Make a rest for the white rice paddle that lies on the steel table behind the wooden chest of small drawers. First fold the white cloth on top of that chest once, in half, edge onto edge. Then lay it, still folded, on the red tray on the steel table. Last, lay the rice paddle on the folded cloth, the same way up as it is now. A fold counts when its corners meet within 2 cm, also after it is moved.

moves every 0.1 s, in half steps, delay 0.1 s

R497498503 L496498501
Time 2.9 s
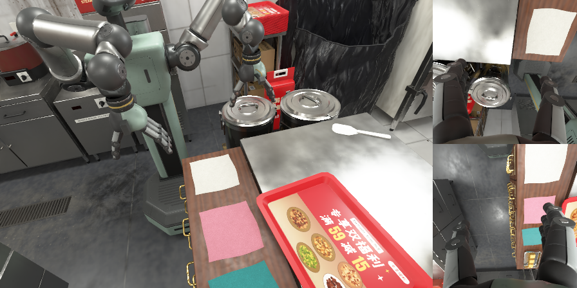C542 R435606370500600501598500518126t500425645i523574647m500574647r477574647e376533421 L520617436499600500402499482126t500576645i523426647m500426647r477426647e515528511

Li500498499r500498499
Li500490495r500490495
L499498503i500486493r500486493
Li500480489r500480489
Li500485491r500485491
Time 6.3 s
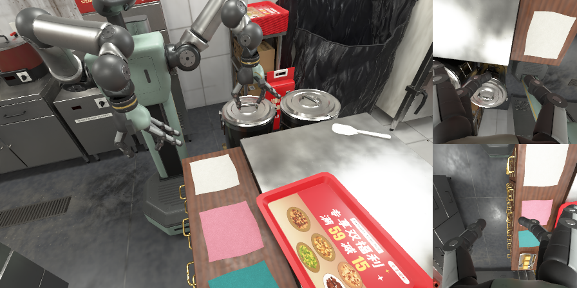C542 R437608371500600501597500525056t500458645i523600632m500532647r477600632e375534421 L519618435499600500403499477056t500542645i523399630m500469647r477399630e518530510

Rt500510500 L499498503500498500500t500490500
Rt500505499i500502498m500491498r500502498 L502500506498494501500t500495499i500499499m500509498r500499499
Rt500501499i500503497m500499500r500503497 L505502507496490501500t500499500m500500499
Rt500502500 L508504510497488503500t500498500m500499500
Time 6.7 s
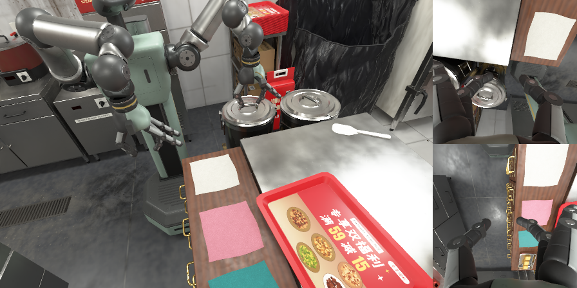C542 R437608371500600501597500525043t500465645i523599632m500526646r477599632e375534421 L519619435498600499404498473043t500535645i523399631m500474646r477399631e519532512

Rt500503500i500503498m500504501r500503498 L510506511495484504500t500497500i500498498m500496501r500498498
L511508513494480507500
Ri500504497r500504497 L512512515495478508500
Ri500502498r500502498 L514516516495474508500
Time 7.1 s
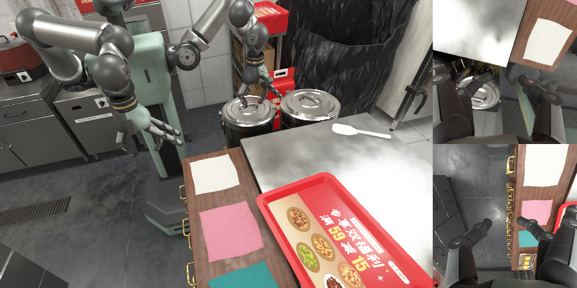C542 R437608371500600501597500525044t500468645i523602630m500530647r477602630e375534421 L522621438494600494409492460045t500533645i523399631m500470647r477399631e522537517

L512522515495470510500t500499500
Ri500501499r500501499 L509526514494468513500
L507530512495468515500
L502536510495468517500e527554522
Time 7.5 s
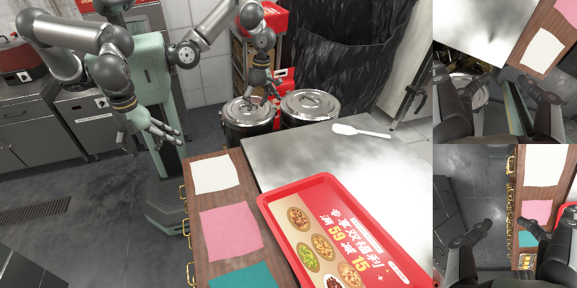C542 R437608371500600501597500525044t500468645i523601631m500530647r477601631e375534421 L525627440486598488422481440044t500532645i523399631m500470647r477399631e527546524

L496540506498468518500e530562519
L490544502499468520500e531568514
L484546497499468522500e529570510
L476548492502468523500e530572502
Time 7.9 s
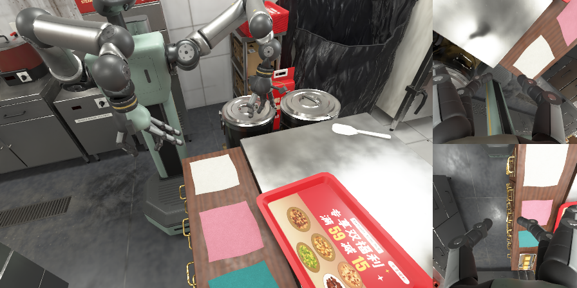C542 R437608371500600501597500525044t500468645i523601630m500530647r477601630e375534421 L523637440474595482443470423044t500532645i523399631m500470647r477399631e533561528

L467550486504472522500e530574493
L460550478506474521500e529576481
L454548474508476521500e528576471
L451542471509478520500e523566464
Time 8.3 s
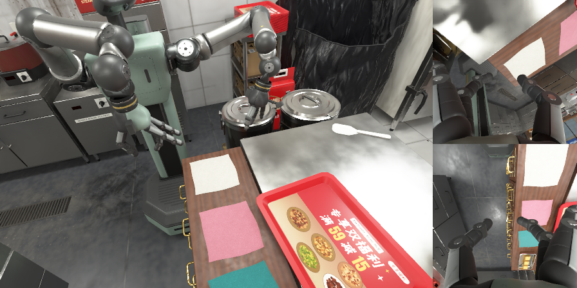C542 R437608371500600501597500525044t500468645i523601630m500530647r477601630e375533421 L515648435462590480466466412044t500532645i523399631m500470647r477399631e539577525

L443540468511480517500e520558456
L439536467514484514500e522558445
R496498501 L438530465515486512500e519550435
L440526465514488510500e514536435
